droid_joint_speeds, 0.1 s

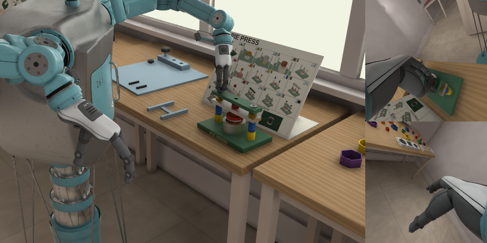R joints 73 135 -62 139 -89 52 -148, 271 -480 258, 0 0 -100, 96 -29 0, 96, tips 15 -12 123, 21 106 124, 4 106 125. L joints 109 60 -112 100 125 -51 -54, 474 231 157, 1 -2 -100, -20 98 -3, 23, tips 15 -26 124, 25 -65 126, 6 -64 125. Torso joints 320. Base. Camera 496 -1176 710, -10 89 -44, 99 11 1

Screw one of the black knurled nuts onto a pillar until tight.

[0.00, 0.00, 0.00, 0.00, 0.00, 0.00, 0.01, 0.00, 0.000, 0.000, 0.000, 0.000, 0.000, 0.000, 0.000, 0.000, 0.000, -0.35, -0.69, 0.37, -1.07, 0.42, -1.52, -1.93, 0.91, 0.000, 0.000, 0.000, 0.000, 0.000, 0.000, 0.000, 0.000, 0.000, 0.000, 0.000, 0.000, 0.00]
